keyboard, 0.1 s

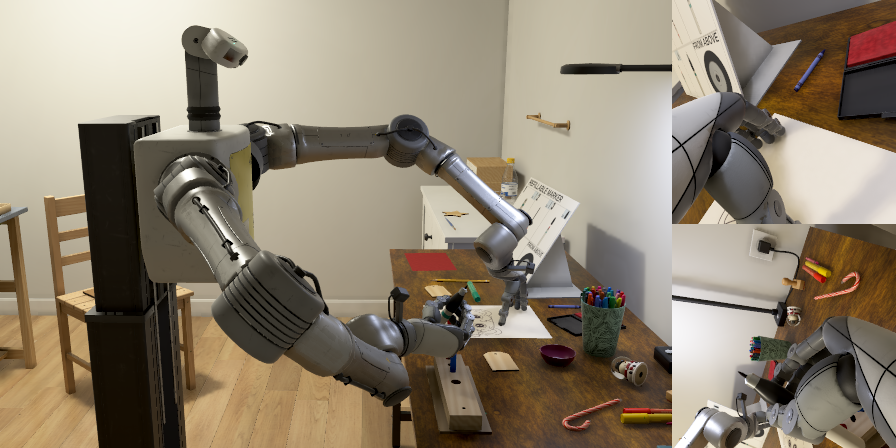R 212 431 1153, 34 -20 92, 84 49 -21, 12, tips 16 34 134, 26 63 135, 7 63 136, -11 63 130. L 439 608 1573, 1 100 2, -55 3 -83, 104, tips 9 8 133, 25 -112 135, 6 -113 135, -11 -113 131. Base. Camera 622, 0 23 97, 100 1 0

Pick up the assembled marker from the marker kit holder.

R> a2 r1 w4 i3 j4 x12 L> x2
